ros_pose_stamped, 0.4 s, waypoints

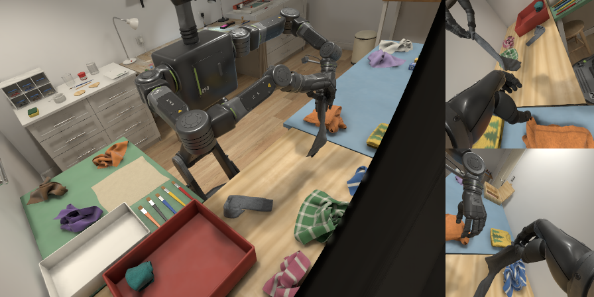R 446 184 1116, 20 37 -91, 42 80 42, 0, tips 16 44 121, 22 59 125, 4 58 124, -13 55 122, -28 57 110. L 347 350 968, 3 -7 -100, -40 91 -7, 60, tips 15 -9 124, 21 -84 125, 4 -84 125, -13 -85 122, -28 -87 109. Base. Camera 843 -561 1619, -63 44 -64, 68 72 -17
right_pose: {position: {x: 0.4459, y: 0.1837, z: 1.1161}, orientation: {x: 0.235, y: 0.948, z: 0.209, w: 0.055}}
right_gripper: {position: 0.0000}
right_thumb: {thumb_x: 0.0163, thumb_y: 0.0444, thumb_z: 0.1212}
right_index: {index_x: 0.0215, index_y: 0.0587, index_z: 0.1249}
right_middle: {middle_x: 0.0041, middle_y: 0.0575, middle_z: 0.1241}
right_ring: {ring_x: -0.0127, ring_y: 0.0549, ring_z: 0.1217}
right_little: {little_x: -0.0280, little_y: 0.0570, little_z: 0.1096}
left_pose: {position: {x: 0.3473, y: 0.3498, z: 0.9678}, orientation: {x: -0.207, y: 0.978, z: -0.036, w: 0.007}}
left_gripper: {position: 0.0600}
left_thumb: {thumb_x: 0.0151, thumb_y: -0.0091, thumb_z: 0.1242}
left_index: {index_x: 0.0210, index_y: -0.0841, index_z: 0.1253}
left_middle: {middle_x: 0.0039, middle_y: -0.0842, middle_z: 0.1254}
left_ring: {ring_x: -0.0127, ring_y: -0.0853, ring_z: 0.1219}
left_little: {little_x: -0.0280, little_y: -0.0869, little_z: 0.1090}
base: {forward: 0.0000, left: 0.0000, turn_left: 0.000}

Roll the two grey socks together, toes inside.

right_pose: {position: {x: 0.4460, y: 0.1837, z: 1.1161}, orientation: {x: 0.235, y: 0.948, z: 0.209, w: 0.055}}
right_thumb: {thumb_x: 0.0168, thumb_y: 0.0507, thumb_z: 0.1186}
right_index: {index_x: 0.0209, index_y: 0.0523, index_z: 0.1225}
right_middle: {middle_x: 0.0042, middle_y: 0.0562, middle_z: 0.1235}
right_little: {little_x: -0.0279, little_y: 0.0572, little_z: 0.1096}
left_pose: {position: {x: 0.3472, y: 0.3497, z: 0.9679}, orientation: {x: -0.207, y: 0.978, z: -0.036, w: 0.007}}
left_thumb: {thumb_x: 0.0151, thumb_y: -0.0092, thumb_z: 0.1242}
left_index: {index_x: 0.0210, index_y: -0.0839, index_z: 0.1253}
left_middle: {middle_x: 0.0039, middle_y: -0.0841, middle_z: 0.1254}
left_ring: {ring_x: -0.0127, ring_y: -0.0851, ring_z: 0.1219}
left_little: {little_x: -0.0280, little_y: -0.0868, little_z: 0.1091}
base: {forward: -0.0001, left: 0.0000, turn_left: 0.000}
